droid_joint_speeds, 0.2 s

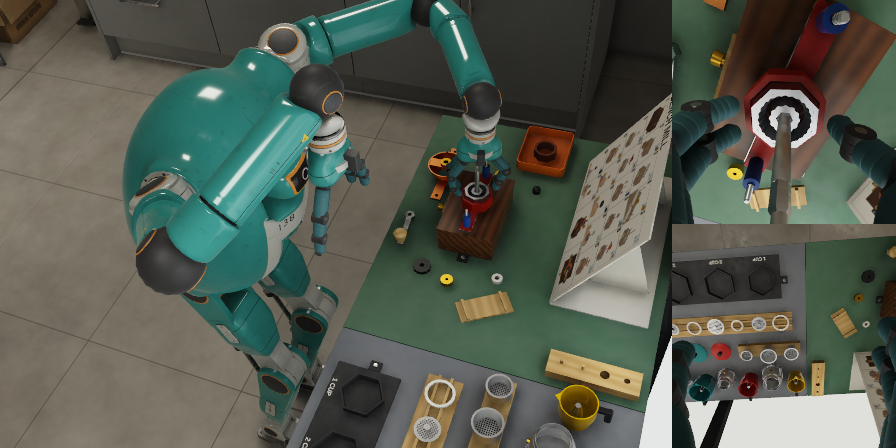R joints 133 73 -71 96 127 -115 -27, 375 -206 471, 1 0 -100, 0 100 0, 126, tips 0 -75 146, 12 74 147, -12 74 147. L joints 91 66 -75 104 -86 84 79, 471 212 127, -3 -1 -100, 93 38 -3, 63, tips 0 40 145, 12 -39 147, -12 -39 146. Torso joints 462. Base. Camera 789 -893 1352, -35 56 -75, 91 40 -12

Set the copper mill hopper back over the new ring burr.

[0.00, -0.01, 0.00, 0.00, 0.00, 0.00, 0.01, 0.00, 0.000, 0.000, 0.000, 0.000, 0.000, 0.000, 0.000, 0.000, 0.000, 0.11, 0.26, 0.13, 0.18, 0.20, 0.18, -0.24, 0.20, 0.000, 0.070, 0.000, 0.000, -0.074, 0.000, 0.000, -0.074, 0.000, 0.000, 0.000, 0.000, 0.00]
